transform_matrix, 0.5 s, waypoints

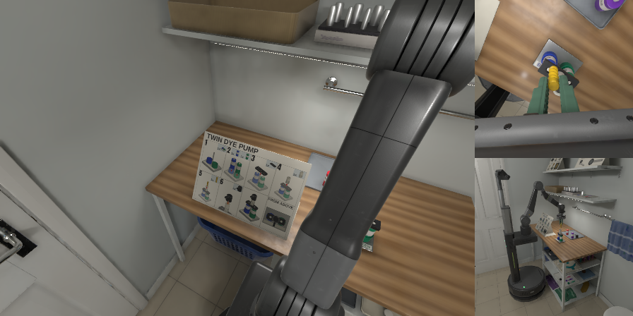R 505 -111 233, 1 1 -100, 65 -76 0, 14. Base. Head 29 43. Camera -96 39 781, 64 35 -68, 48 -88 0
matrix: 0.763 0.646 0.005 0.505 0.646 -0.763 0.005 -0.111 0.007 -0.001 -1.000 0.233; gripper: 0.014
base: 0.000 0.000 0.000
head: 0.498 0.749

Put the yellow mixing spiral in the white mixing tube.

matrix: 0.763 0.646 0.004 0.476 0.646 -0.763 0.004 -0.148 0.006 0.000 -1.000 0.238; gripper: 0.000
